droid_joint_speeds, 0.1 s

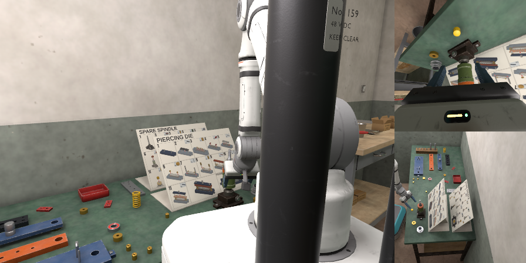R joints 18 42 140 0 -41 0, 502 -140 118, 61 -19 -77, 30 95 0, 71. Torso joints 602. Base. Camera -225 290 462, 92 -35 -18, -35 -94 0

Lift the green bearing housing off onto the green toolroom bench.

[-0.05, 0.18, -0.37, -0.01, 0.00, -0.03, 0.35, 0.001, 0.000, 0.000, 0.00]
